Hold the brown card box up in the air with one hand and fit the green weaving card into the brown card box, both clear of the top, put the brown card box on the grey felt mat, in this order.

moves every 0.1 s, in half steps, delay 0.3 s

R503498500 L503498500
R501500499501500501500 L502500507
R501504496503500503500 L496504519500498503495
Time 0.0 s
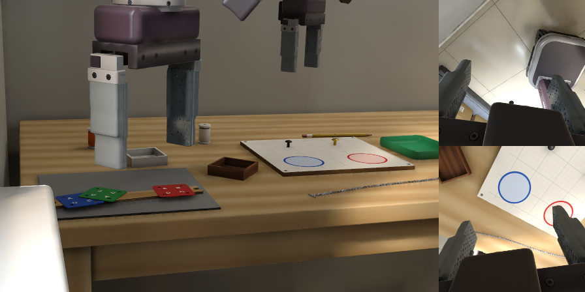C514 R539540561500600500553500585094e572428532 L482540396499600500553501585094e513420400

R498510490504500507500 L491510539502496507500
R495514487507498510497 L487516561505496510495
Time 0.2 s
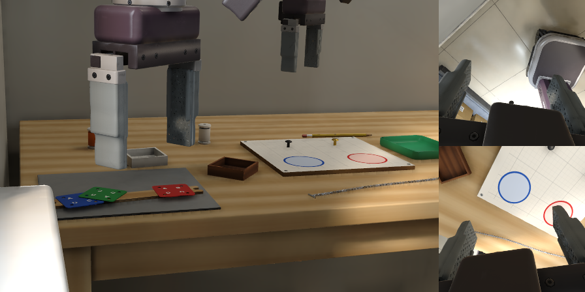C514 R539540561500600500553500585094e572428532 L482540396500600500553501585094e513420400

R492518485509498514500 L482522584505494513500
R492524479512498517500 L477526601506492514495
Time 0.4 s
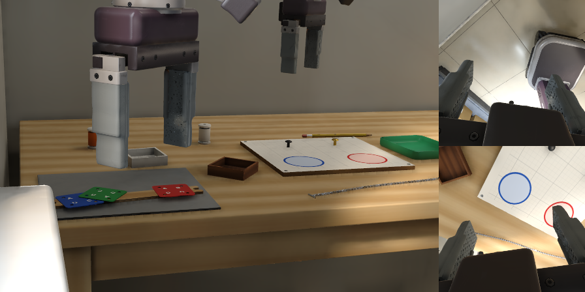C514 R539540561498600502553499585094e572428532 L481541399498600500552501585089e513421402

R491528475515498519500 L475528608508492515500
R488530472515496522500 L474528610506492517495
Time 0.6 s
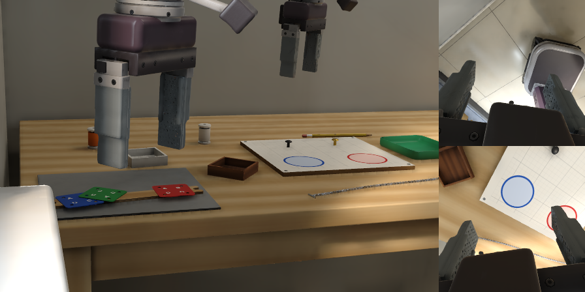C514 R538542559495600505552499585091e572428531 L480543406495600501551502586084e512422405

R488530472515498522500 L473528609508492518500
R488530472515498525500 L471528613508492518495
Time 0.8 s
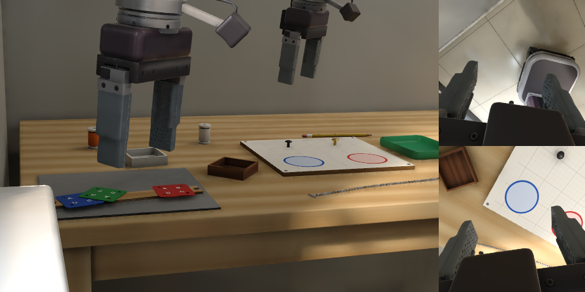C514 R536545557489599509552498586091e572429529 L477546417490599503548502588079e510424411

R488528469515498525500 L473526614508492518500
R486528468512496525500e481530488 L471526616506492517500e497520547
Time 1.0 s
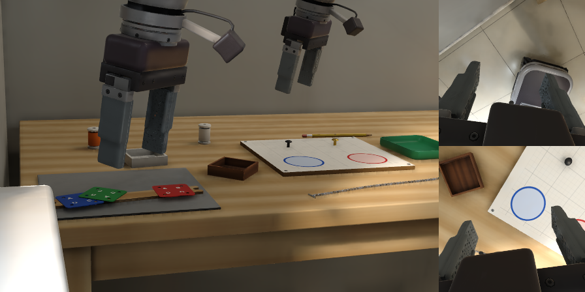C514 R535548554481597514551498586091e571430528 L475550428484599504545503589074e509427419

R488528469512496525500 L469526616506492517500
R486528471512496525500 L470526614506492517500
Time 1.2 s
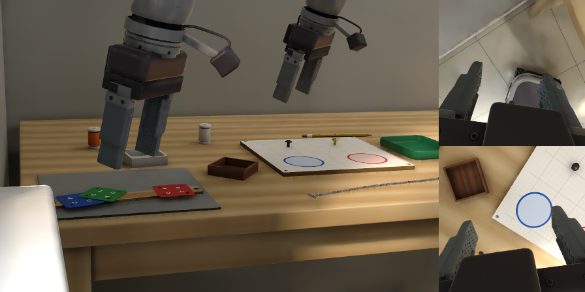C514 R533552552473594519551497586091e570432526 L472553440478597506542503591069e508431426

R486530471511496527500 L470528614508492518500
R486528471509494525500 L470524609509492517497
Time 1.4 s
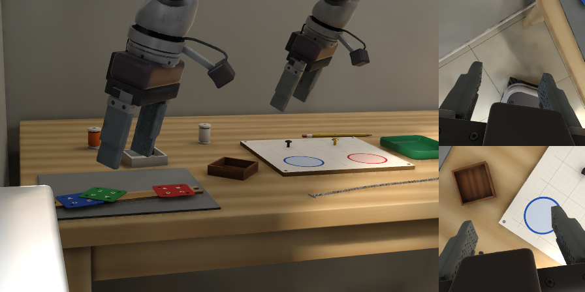C514 R532555549465591523550497587091e568435525 L469556451473596508539503592069e508435434

R489528471509494525500 L474526601508494515497
R490530469509494525500 L476528596508494515500
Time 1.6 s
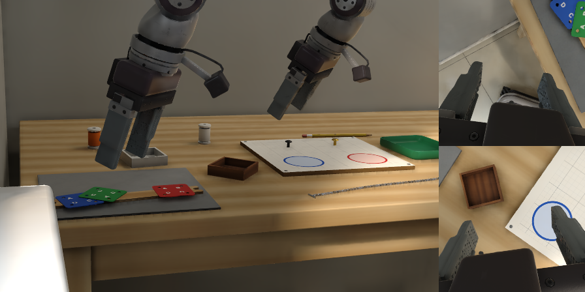C514 R530558546457586527549498587091e567439523 L466560463467594509536504593069e507439443

R491532472509496522500 L479528584506494514500
R489536473509496522500 L481528576505496513500
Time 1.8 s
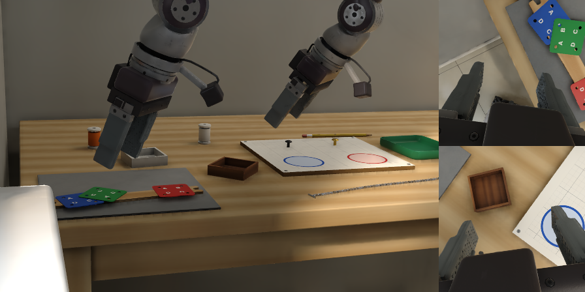C514 R529561543449581528547499588091e565444522 L464562474462592510533503594066e508444450

R494534478508496518500 L482526563505496510500
R495528482508496515500 L486524553506496508500
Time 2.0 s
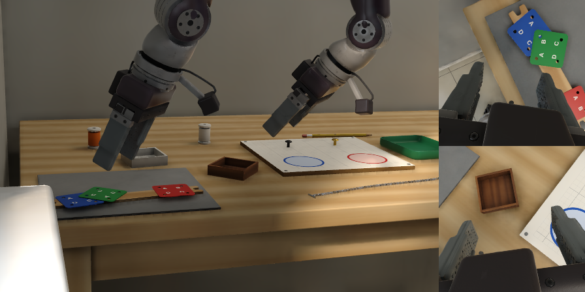C514 R527564540442575530546500589091e564450521 L461566483457590511531503595066e510450456

R497520486506498511500 L490516537504498507500
R498514490504500507500 L494510527
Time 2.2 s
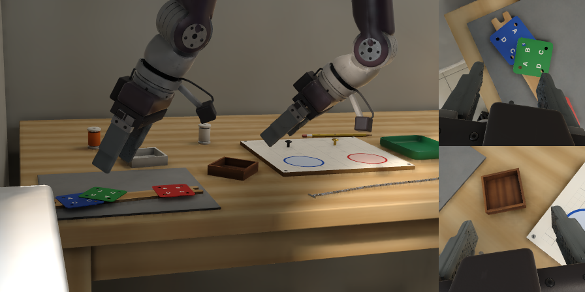C514 R526568537436570532545500589091e562457519 L460569490454588511529503596066e511456460

L496504516
L500502506501500501500
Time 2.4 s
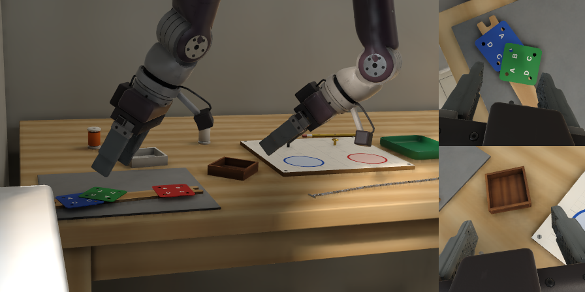C514 R525571536432566533544500590091e562463518 L458571495452587512527502596066e513461463

R501500499 L500498500
hold
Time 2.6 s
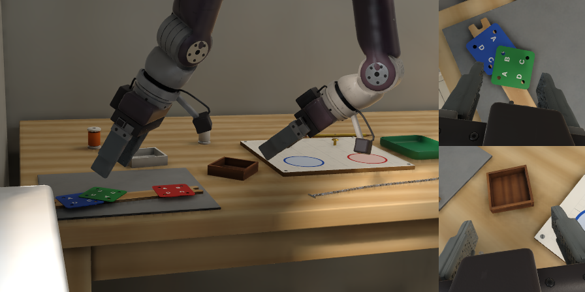C514 R525572535431564534544500590091e561466517 L458572498451586512527502596066e513464464

hold
hold
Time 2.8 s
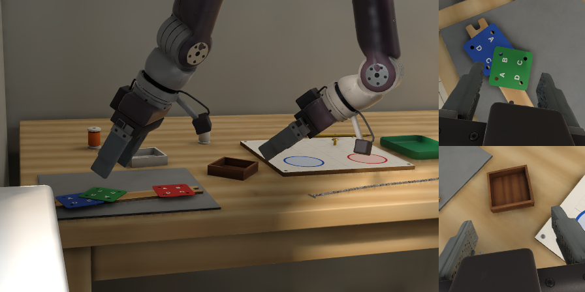C514 R525572535431564534544500590091e561466517 L458573498450586513527502596066e514465465

hold
R503496497 L504496496
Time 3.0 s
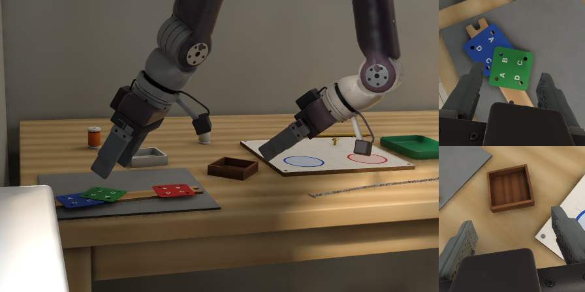C514 R525573535431564534544500590091e561467516 L457573498450586513527502596066e514465464

hold
hold
hold
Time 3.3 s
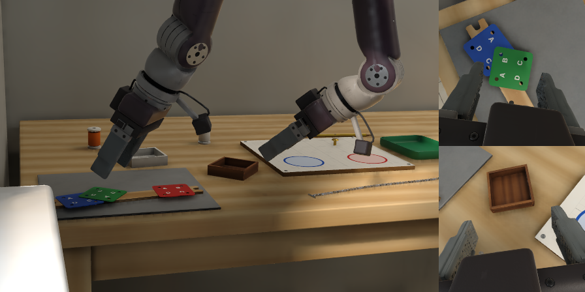C514 R525573535431564534544500590091e561467516 L457573498450586513527502596066e514465464

R497502503 L497504500
R492506506 L493510502
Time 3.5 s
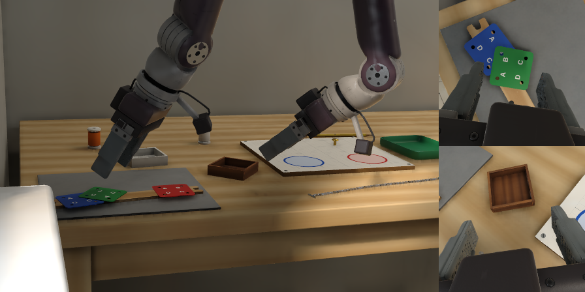C514 R525572535431564534544500590091e561466516 L458572498450586513527502596066e514464464

R485512508 L485520505499502501500
R478518509 L479528508
